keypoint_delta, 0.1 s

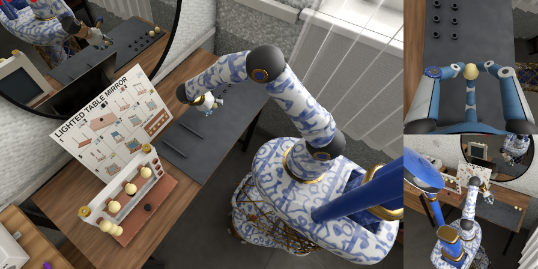R 59 822 643, 46 79 41, 48 17 -86, 25, tips 0 -20 146, 18 10 146, -18 10 146. Base. Camera 905, 0 86 51, 100 0 0

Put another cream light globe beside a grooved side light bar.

R481510423483476533482476568t500510496i487493493m513493493 B500500500
